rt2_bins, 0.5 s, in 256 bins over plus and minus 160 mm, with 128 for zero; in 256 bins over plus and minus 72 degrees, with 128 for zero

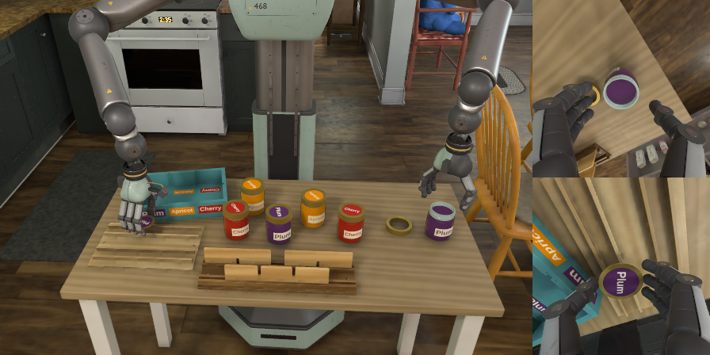R 492 -360 857, 4 -1 -100, 96 -27 4, 62, tips 0 -41 145, 23 37 147, 0 39 147, -23 38 147. L 434 458 932, -1 -1 -100, 67 74 -1, 83, tips 0 51 145, 23 -49 147, 0 -50 146, -23 -49 147. Base. Camera 1536 79 1703, -83 -8 -55, -8 100 -2

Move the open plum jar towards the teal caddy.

0 128 128 128 128 128 128 134 128 128 128 128 128 128 128 128 128 128 128 128 129 128 100 128 127 128 119 128 121 128 128 134 128 128 136 128 128 135 128 128 128 128
